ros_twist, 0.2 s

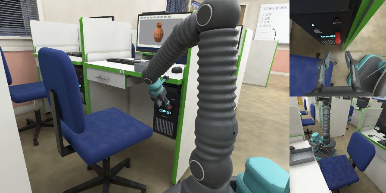R 88 -457 612, -43 -43 -79, -71 71 0, 43. Camera 335 396 954, -16 -93 -32, -99 15 4

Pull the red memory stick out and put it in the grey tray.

twist: {linear: {x: -0.017, y: -0.017, z: -0.003}, angular: {x: 0.00, y: 0.00, z: 0.00}}
gripper: {position: 0.043}
